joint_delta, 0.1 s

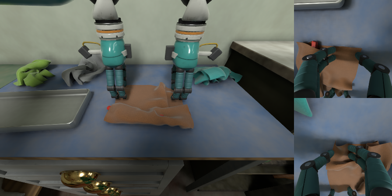R joints 76 40 -75 92 80 -83 -113, 446 -91 840, -4 0 -100, -100 0 4, 34, tips 0 -31 146, 12 20 146, -12 20 146. L joints 71 36 -66 89 75 -89 -115, 456 82 840, -5 0 -100, 100 0 -5, 48, tips 0 40 145, 12 -26 146, -12 -26 147. Torso joints 487. Base. Head 0 43. Camera 191 0 1049, 73 0 -68, 0 -100 0

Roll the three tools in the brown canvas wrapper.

R500499500499503498498495t500501500i500495500m500496500 L500499500497503499497495t500498500i500505500m500505500
